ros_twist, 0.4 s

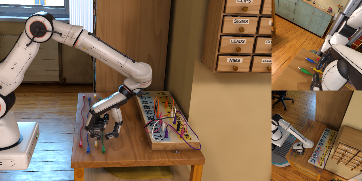R 479 -120 807, -5 -21 -98, -100 -1 5, 3, tips 24 49 155, 25 85 157, 9 62 105, -14 57 94, -31 55 84. Base. Camera 454 -1249 1438, 12 93 -35, 99 -11 5

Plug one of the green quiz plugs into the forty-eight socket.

twist: {linear: {x: 0.001, y: -0.063, z: -0.024}, angular: {x: 0.00, y: 0.01, z: -0.08}}
gripper: {position: 0.003}
thumb: {thumb_x: 0.000, thumb_y: 0.000, thumb_z: 0.000}
index: {index_x: 0.000, index_y: 0.000, index_z: 0.000}
middle: {middle_x: 0.000, middle_y: 0.000, middle_z: 0.000}
ring: {ring_x: 0.000, ring_y: 0.000, ring_z: 0.000}
little: {little_x: 0.000, little_y: 0.000, little_z: 0.000}
cmd_vel: {linear: {x: 0.000, y: 0.000}, angular: {z: 0.000}}
